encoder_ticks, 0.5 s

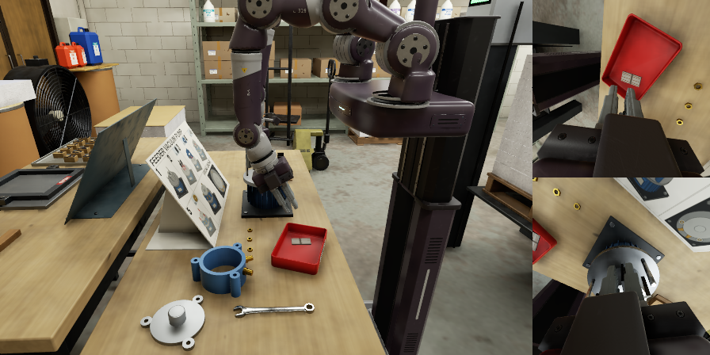R joints -21 39 36 95 1 11 -25, 387 -65 165, 0 0 -100, 71 -70 0, 14. L joints -8 60 15 104 1 29 94, 290 156 133, -48 6 -88, 88 -3 -48, 14. Torso joints 890. Base. Camera 373 892 534, -2 -92 -40, -100 3 -1
1811,2487,2452,3128,2054,2168,1762,14,1959,2732,2218,3235,2059,2380,3118,14,890,0,0,2048

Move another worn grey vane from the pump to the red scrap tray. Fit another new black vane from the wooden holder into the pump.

1811,2440,2445,3160,2053,2190,1763,14,1959,2732,2218,3236,2059,2379,3119,14,891,0,0,2048
